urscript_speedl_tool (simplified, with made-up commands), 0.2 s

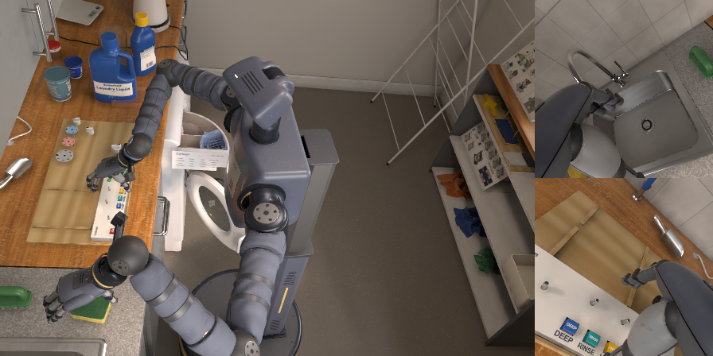R -341 1360 1058, 0 100 0, -100 0 -5, 96, tips 15 -12 123, 23 102 126, 6 106 125, -10 41 66, -22 39 60. L -253 1029 496, 0 100 0, 99 0 17, 96, tips 15 12 123, 21 -106 124, 4 -106 125, -13 -107 122, -28 -104 102. Base. Camera 1431, 10 76 65, 99 -13 0

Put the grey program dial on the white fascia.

right: speedl(in_tool([-0.115, 0.116, -0.009, -0.03, 0.02, -0.32]), a=5)
right: rq_move(0)
right: set_thumb([0.000, 0.000, 0.000])
right: set_index([0.000, 0.000, 0.000])
right: set_middle([0.000, 0.000, 0.000])
right: set_ring([0.000, 0.000, 0.000])
right: set_little([0.000, 0.000, 0.000])
left: speedl(in_tool([0.000, 0.000, 0.000, 0.00, 0.00, 0.00]), a=5)
left: rq_move(0)
left: set_thumb([0.000, 0.000, 0.000])
left: set_index([0.000, 0.000, 0.000])
left: set_middle([0.000, 0.000, 0.000])
left: set_ring([0.000, 0.000, 0.000])
left: set_little([0.000, 0.000, 0.000])
set_base([0.000, 0.000, 0.00])
